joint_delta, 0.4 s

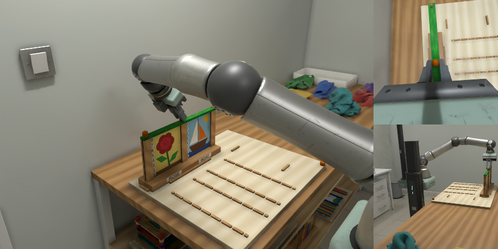R joints 51 61 -64 65 17 73 -100, 25 -640 218, -58 -1 -81, -2 100 0, 16. Torso joints 487. Base. Camera 667 26 593, -65 -64 -40, -70 72 -2

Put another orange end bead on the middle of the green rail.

R499500500503500497500515 B500500500
